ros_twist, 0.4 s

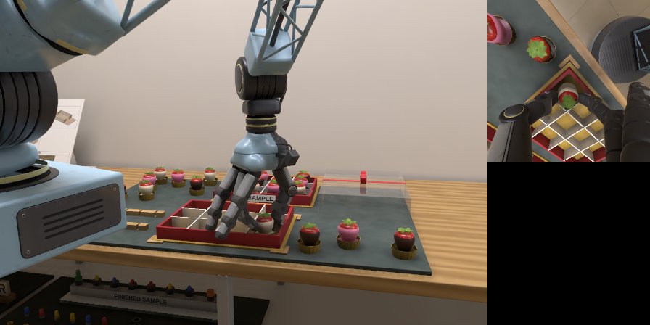R 506 -137 63, 1 -1 -100, -90 43 -2, 32, tips 0 -30 176, 30 112 168, 0 25 178, -30 102 172. Camera -206 -567 353, 81 54 -21, 55 -83 -2

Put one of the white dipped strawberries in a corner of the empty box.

twist: {linear: {x: 0.000, y: 0.000, z: -0.005}, angular: {x: 0.00, y: 0.00, z: 0.00}}
gripper: {position: 0.034}
thumb: {thumb_x: 0.000, thumb_y: -0.011, thumb_z: 0.002}
index: {index_x: 0.000, index_y: 0.000, index_z: 0.000}
middle: {middle_x: 0.000, middle_y: 0.017, middle_z: 0.004}
ring: {ring_x: 0.000, ring_y: 0.000, ring_z: 0.000}
